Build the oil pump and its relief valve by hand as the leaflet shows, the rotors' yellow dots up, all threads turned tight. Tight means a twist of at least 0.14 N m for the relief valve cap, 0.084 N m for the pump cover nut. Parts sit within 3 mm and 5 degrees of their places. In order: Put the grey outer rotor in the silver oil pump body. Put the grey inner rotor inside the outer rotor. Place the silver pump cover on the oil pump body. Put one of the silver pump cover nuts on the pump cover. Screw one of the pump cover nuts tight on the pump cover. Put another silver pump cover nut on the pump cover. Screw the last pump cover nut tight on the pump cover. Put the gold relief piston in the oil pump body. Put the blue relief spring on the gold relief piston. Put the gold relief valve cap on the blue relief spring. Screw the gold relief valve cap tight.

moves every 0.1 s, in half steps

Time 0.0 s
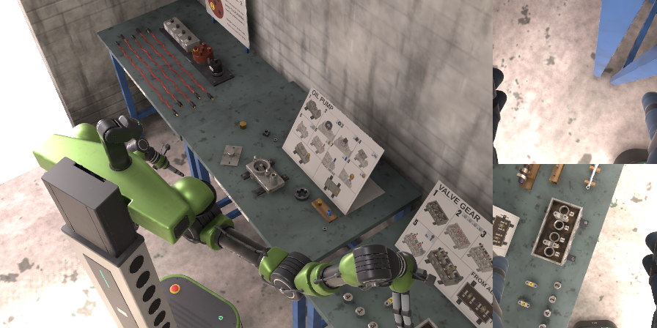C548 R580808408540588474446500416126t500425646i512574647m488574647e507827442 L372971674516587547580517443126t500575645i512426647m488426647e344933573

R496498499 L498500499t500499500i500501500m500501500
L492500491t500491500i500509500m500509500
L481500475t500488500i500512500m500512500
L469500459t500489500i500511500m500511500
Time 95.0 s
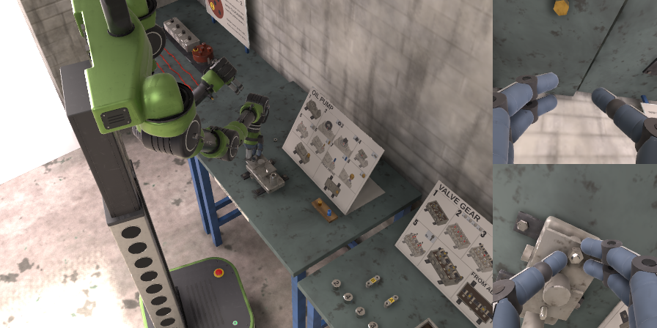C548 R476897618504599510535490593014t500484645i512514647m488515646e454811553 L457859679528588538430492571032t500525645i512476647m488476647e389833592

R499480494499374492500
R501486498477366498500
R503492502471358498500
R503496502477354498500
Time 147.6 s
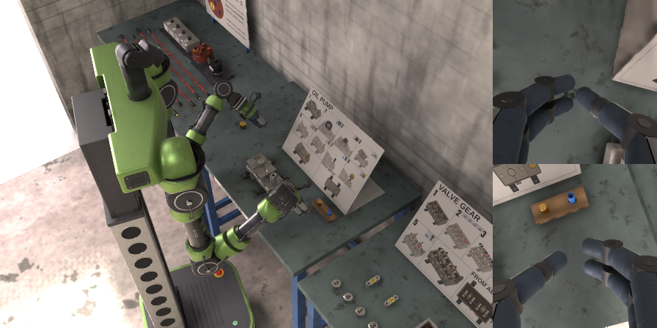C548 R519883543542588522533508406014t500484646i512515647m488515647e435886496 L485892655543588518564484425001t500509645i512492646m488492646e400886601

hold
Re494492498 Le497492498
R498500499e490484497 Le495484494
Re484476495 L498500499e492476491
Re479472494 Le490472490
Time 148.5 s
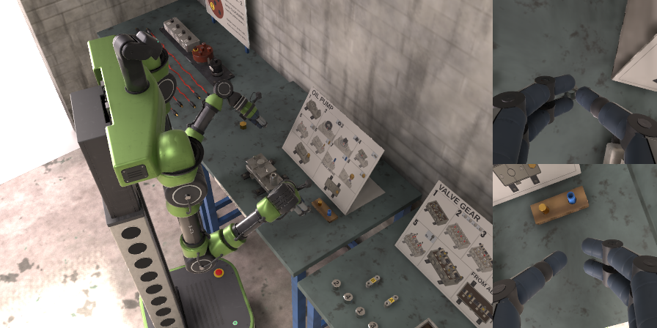C548 R519883543541588522533508406014t500484646i512515647m488515647e430879495 L485892655543588518564484425001t500509645i512492646m488492646e397879599

Re470448493 Le486448485
Re473444492 Le488444486
Re473442492 Le488442486
Re475440494 Le488442486
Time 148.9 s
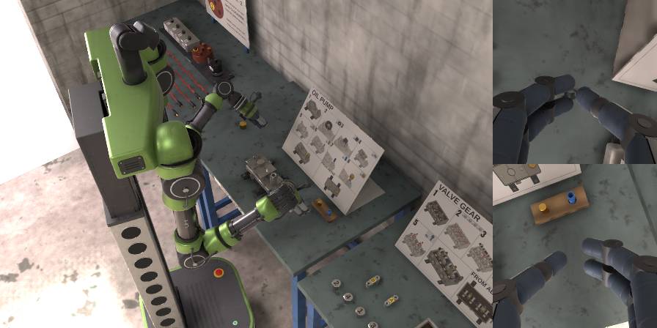C548 R519883543541588522533508406014t500484646i512515647m488515647e426870494 L485892655543588518564484425001t500509645i512492646m488492646e395871596

R498500499e475440494 Le490442487
Re478440493 Le490442490
Re479440494 Le492442491
Re481440496 Le493442492
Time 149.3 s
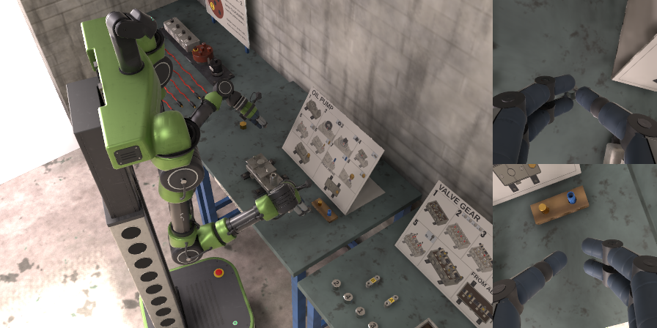C548 R519883543542588522533508406014t500484646i512515647m488515647e423861493 L485892655543588518564484425001t500509645i512492646m488492646e394861595

Re484440495 Le495442494
Re485440496 Le495442494
Re488440496 Le496442495
Re490440497 Le497442498
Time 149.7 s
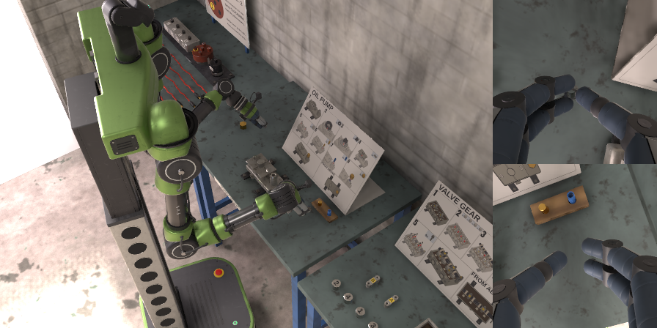C548 R519883543541588522533508406014t500484646i512515647m488515647e420852492 L485892655543588518564484425001t500509645i512492646m488492646e393852594

Re490440497 Le498442499
Re491440498 Le498442499
Re494440498 Le500442500
Re496444499 Le502444501
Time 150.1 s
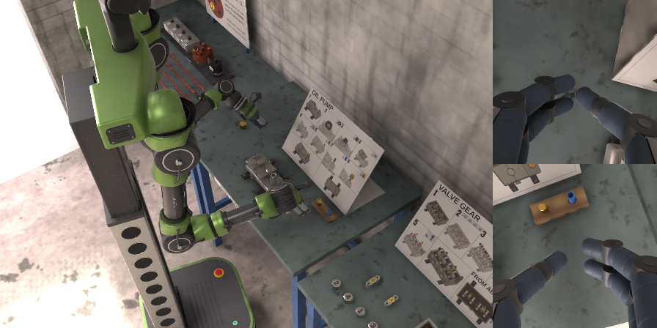C548 R519883543541588522533508406014t500484646i512515647m488515647e419843492 L485892655543588518564484425001t500509645i512492646m488492646e393843593

Re496450499 Le502452501
Re498460499 Le502460501
Re498468499 L498496499e502468501
R498496499e500474500 Le502474501
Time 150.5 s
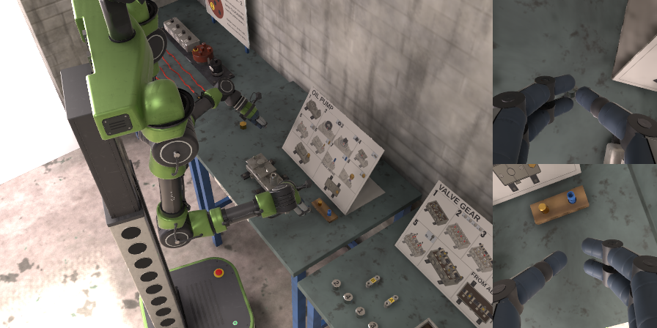C548 R519883543541588522533508406014t500484646i512515647m488515647e419836492 L485892655543588518564484425001t500509645i512492646m488492646e393836594

Re500480500
hold
hold
hold
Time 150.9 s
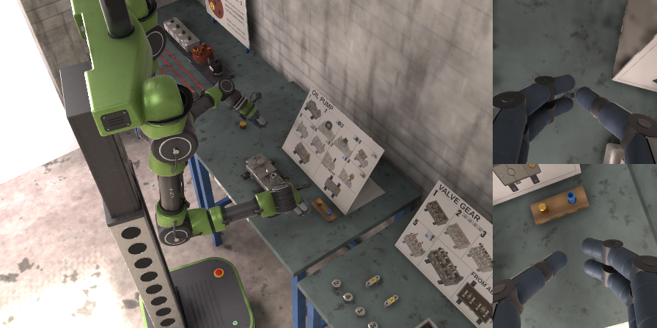C548 R519883543541588522533508406014t500484646i512515647m488515647e419833492 L485892655543588518564484425001t500509645i512492646m488492646e393834594

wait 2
L501498498 B500500501
L505498496 B499499503
L509498494500502500500t500493497i500508497 B498499505
L513498492500504500500 B498499507
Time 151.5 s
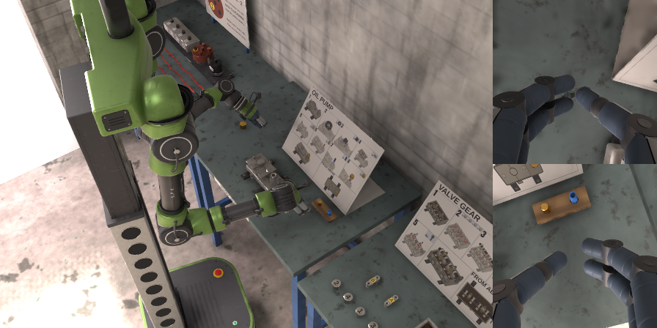C548 R519883544541588523534508406014t500484646i512515647m488515647e419833492 L485892655543588518564484425001t500509645i512492646m488492646e393834594

L516498492 B498499508
L522498492500506500500 B497498510
L529498489500506500500 B497497512
L533498488500508500500 B496497513
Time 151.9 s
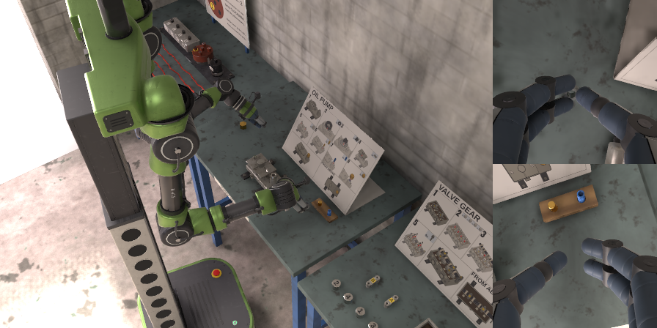C548 R518883546541588524537508408014t500484646i512515647m488515647e419833491 L484892656543588518564484425001t500510645i512492646m488492646e392834594

L537498486500508500500 B496497514
L540498484500508500500 B495497516
L544498482501510498500 B495496518
L548498481501510498500 B495496519
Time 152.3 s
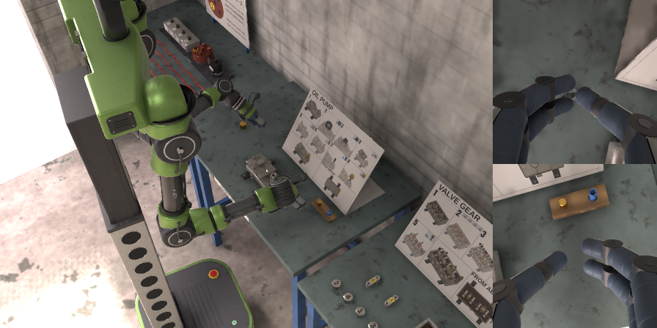C548 R516883550539588526541508409014t500484646i512515647m488515647e420833490 L484892656543588519565484425001t500510645i512492646m488492646e390834595

L550498480500510500500 B495496520
L554498479500512500500 B494496521
L556498479500512500500 B494496522
L556498477500512500500 B494496522
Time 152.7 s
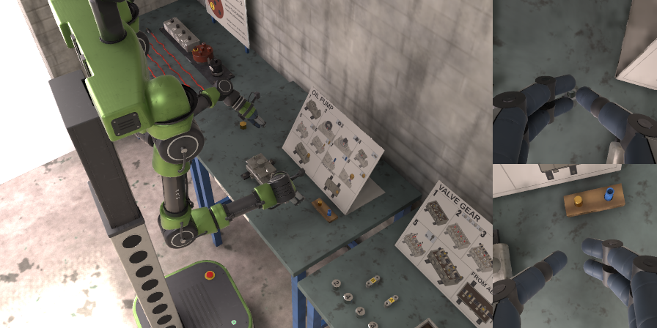C548 R514883555538588528547508412014t500484646i512515647m488515647e422833489 L483892656543588519565485425001t500510645i512492646m488492646e389834596

L561496476499512499500 B493495523
L563498476499514499500 B493495524
L563496474499514499500 B493495525
L564498473500514500500 B493495524
